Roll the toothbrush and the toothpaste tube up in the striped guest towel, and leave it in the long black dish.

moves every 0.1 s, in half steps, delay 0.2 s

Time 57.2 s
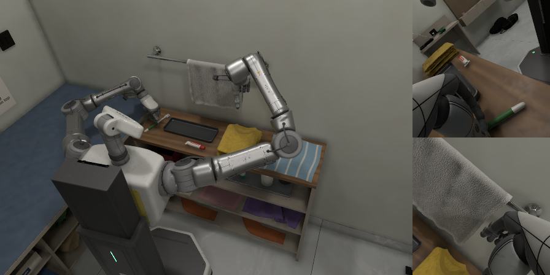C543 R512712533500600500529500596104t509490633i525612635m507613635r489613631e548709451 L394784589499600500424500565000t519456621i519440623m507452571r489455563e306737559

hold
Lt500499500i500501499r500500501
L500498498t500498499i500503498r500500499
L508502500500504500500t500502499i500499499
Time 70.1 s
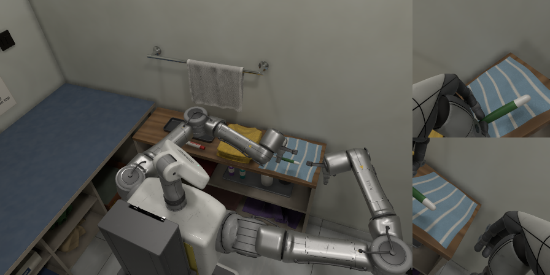C543 R595764457500600500542500591034t514526634i525576636m506576636r489576631e599722349 L552764486500600500462500407000t518458622i519438624m507452570r489454562e463720505

R551498532 L530524545e508494494
R563498540500504498500 L540532559e512512492
R557500536 L548540566500498498500
R541498525 L548546564
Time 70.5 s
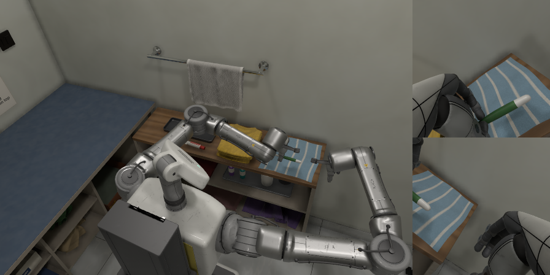C543 R601764461499600500543501590034t514526634i525576636m506576636r489576631e600726353 L556767492500600500462500407000t518458622i519438624m507452570r489454562e464717504

R520496511 L541558543
L531568523
L518560507502498498500
L506550500e516530485
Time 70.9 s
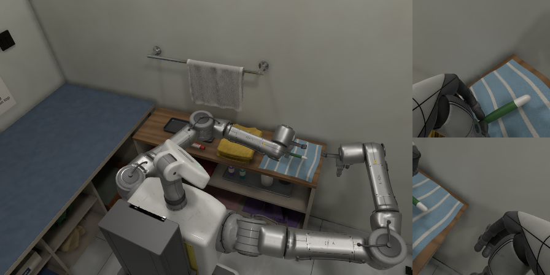C543 R611764467500600499544501590034t514526634i525576636m506576636r489576631e602730359 L567779505500600500463499407000t518458622i519438624m507452570r489454562e470726500

L500538498e510522492
L498528500e506518494
L498514498
L498504498
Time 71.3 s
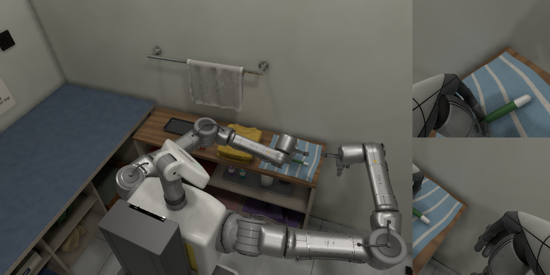C543 R611764467500600500544500590034t514526634i525576636m506576636r489576631e602730359 L569790505500600500464500407000t518458622i519438624m507452570r489454562e471731498

hold
hold
L496502498t500496499i500504498
L496500498t500499500i500501500
Lt500501500i500499500
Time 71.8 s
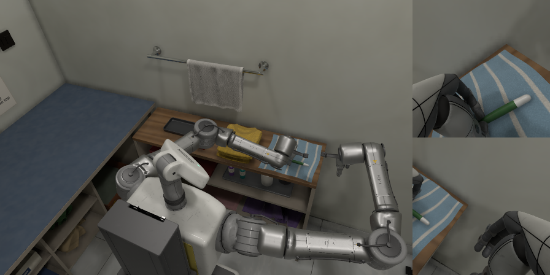C543 R611764467500600500544500590034t514526634i525576636m506576636r489576631e602729359 L569791505501600500464500407000t518458622i520439623m507452570r489454562e471731498

hold
Lt500501500i500499500
L498494498t500501500i500499500
L498480498t500503500i500497500
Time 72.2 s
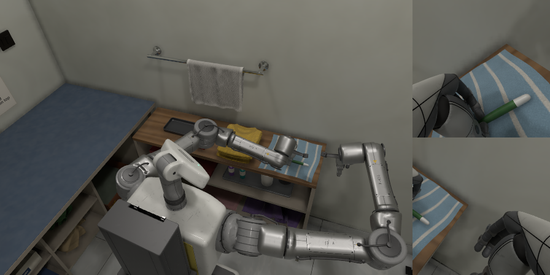C543 R611764467500600500544500590034t514526634i525576636m506576636r489576631e602729359 L569791505500600500464500407000t518460622i519437623m507452570r489454562e471731498

L498464498t499507500i499493500m500501503r500501503
L498454500i499495500m500501506r500501506
L498454500m500501507r500501506
L496470500t500502500m500500506r500501505
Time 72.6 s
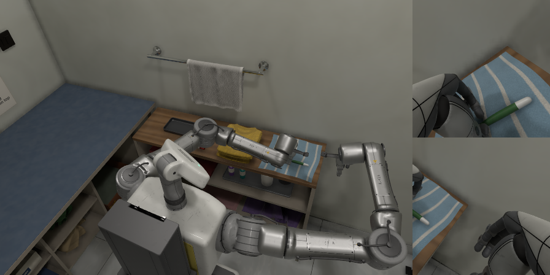C543 R611764467500600500544500590034t514526634i525576636m506576636r489576631e602729359 L570786505500600500464500407006t517465622i519432623m507453572r489455563e471728498

Lm500500504r500501504
hold
L498498498
Lm500500501
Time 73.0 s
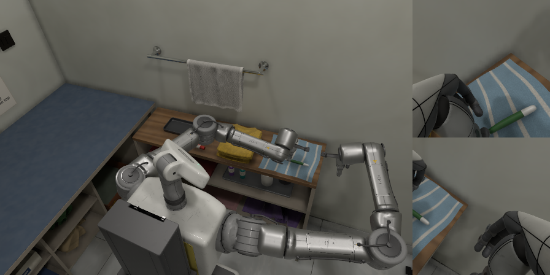C543 R611764467500600500544500590034t514526634i525576636m506576636r489576631e602729359 L569781505500600500464500407009t517468622i518431623m507453579r489456570e471726499

L498498498t499503503i499495505m500500505r500500501
Lt497514510i498481511m499498521r500502514
Lt494530512i501469511m498477544r499489542
Lt494534507i506468505m499442547r499458556
Lt496527500i506479500m499446530r499432541
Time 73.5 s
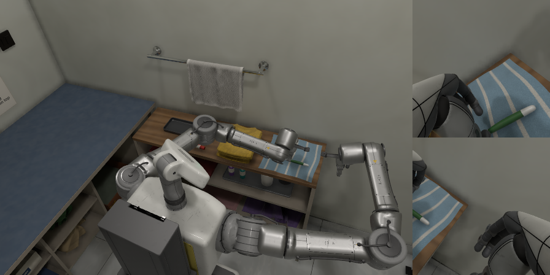C543 R611764467500600500544500590034t514526634i525576636m506576636r489576631e602729359 L570781505500600500464500407019t515473627i517422630m506454588r489458575e471726499

Li505492499m502465508r501451517
Li503497499m502483500r501477500
Lr501489498
Lt500501500m500495500
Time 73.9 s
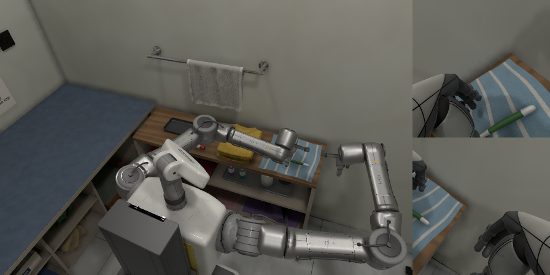C543 R611764467500600500544500590034t514526634i525576636m506576636r489576631e602729359 L570781505500600500464500407099t509508633i523389635m505397636r488398633e471726499

Li500499500
L496494500t501496501i500505501m500502500r500501500
L486482504500502500500t501492501i500509501m500506500r500506500
L474464509t502490501i500511501m500509500r500509500
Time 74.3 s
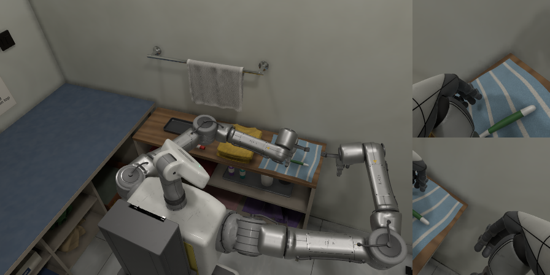C543 R611764467500600500544500590034t514526634i525576636m506576636r489576631e602729359 L569781505500600500464500407104t509510633i525388635m506387635r489387631e471726499

L455446516500502500500t502490500i500510500m500510500r500510500e463464531
L435436522500502500500t502491500i500510500m500510500r500510500
L413446529500504500500t502491500i500510500m500510500r500510500
L397464534t502490500i500510500m500510500r500511500
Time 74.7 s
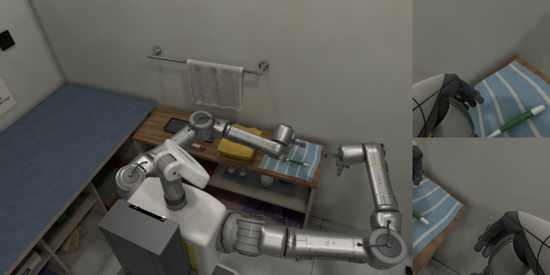C543 R611764467500600500544500590034t514526634i525576636m506576636r489576631e602730359 L564775507500600500463501407084t510499634i525400636m506397635r489397631e466722503

L389484534498504502500t502490500i500510500m500511500r500511500e404494555
L389492532t502491500i500510500m500511500r500511500e398492550
L389498532498502502500t502491500i500510500m500511500r500510500
L387500532498504502500t502491500i500506500m500510500r500510500
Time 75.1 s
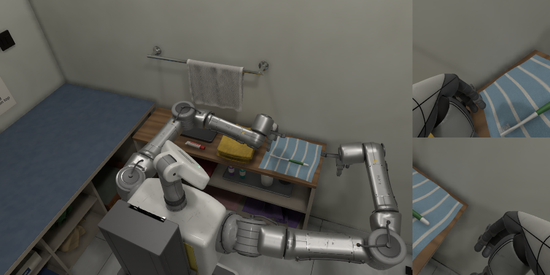C543 R611764467500600500544500590034t514526634i525576636m506576636r489576631e602730359 L544767514501600501460501408058t512487634i525414636m506410635r489411632e446718516

L387498532t501492500i500505500m500505500r500505500
L387500532500502502500t500497500m500504500r500504500e389498522
L387500532500502502500t500501500m500501500e386492514
L387500532498504502500t500495499i500504499m500503499
